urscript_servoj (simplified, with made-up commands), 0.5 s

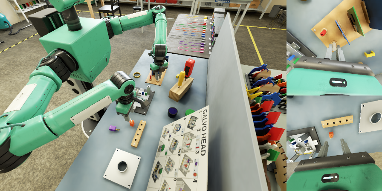R joints 104 63 -96 122 -81 92 -122, 477 -291 134, 0 0 -100, 1 -100 0, 42. L joints 100 35 -105 112 -86 78 -149, 516 113 46, 0 0 -100, 71 71 0, 15. Torso joints 568. Base. Camera 669 -586 666, -24 61 -75, 94 33 -3
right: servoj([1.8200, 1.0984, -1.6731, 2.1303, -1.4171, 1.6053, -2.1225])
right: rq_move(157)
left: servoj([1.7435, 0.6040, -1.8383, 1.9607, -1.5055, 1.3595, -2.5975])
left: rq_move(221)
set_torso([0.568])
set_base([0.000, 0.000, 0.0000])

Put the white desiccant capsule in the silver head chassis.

left: servoj([1.7933, 0.6043, -1.7923, 1.9614, -1.4387, 1.4137, -2.5845])
left: rq_move(255)
